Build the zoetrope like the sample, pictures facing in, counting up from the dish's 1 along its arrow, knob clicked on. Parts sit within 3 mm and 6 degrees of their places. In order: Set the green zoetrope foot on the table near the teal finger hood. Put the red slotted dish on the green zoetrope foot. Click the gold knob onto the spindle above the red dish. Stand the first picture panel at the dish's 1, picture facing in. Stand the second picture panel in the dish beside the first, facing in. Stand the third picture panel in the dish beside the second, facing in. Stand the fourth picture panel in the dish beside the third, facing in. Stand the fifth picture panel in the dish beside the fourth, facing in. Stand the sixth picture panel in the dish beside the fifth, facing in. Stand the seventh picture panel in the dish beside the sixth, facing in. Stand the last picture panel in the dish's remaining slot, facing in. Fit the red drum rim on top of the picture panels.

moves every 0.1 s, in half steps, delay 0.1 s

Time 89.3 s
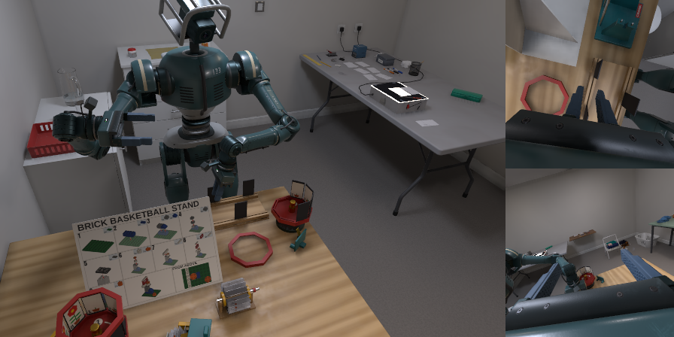C535 R435619464599507515515505401110e368662512 L468714506476597492466500594024e535669563

L451556500
L477556499
L494540499
L498516501
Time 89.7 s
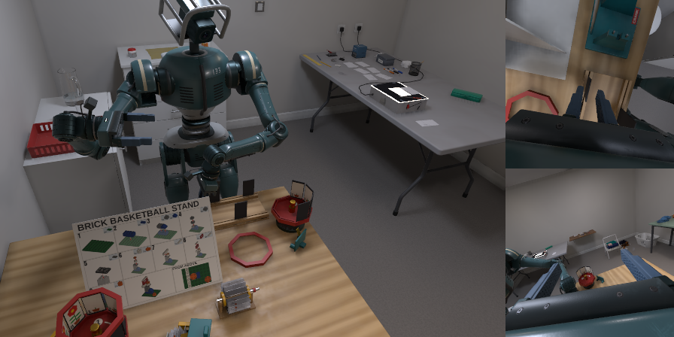C535 R435619464599507515515505401110e368662512 L457725506477597493467499594024e525674561

hold
hold
L504520499499500498500
L508540501
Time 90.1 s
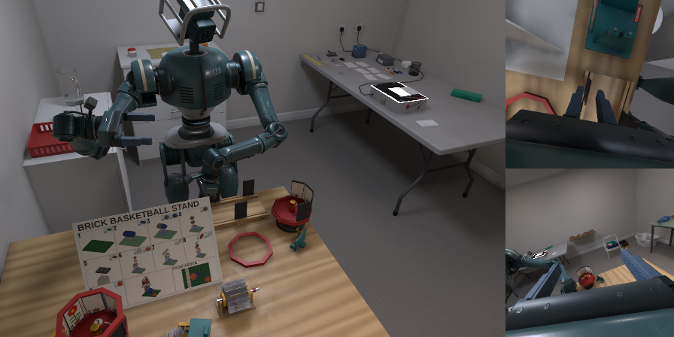C535 R435619464599507515515505401110e368662512 L457727506477597492467500594024e525676562

L507548503
L503542500
L499526498
hold
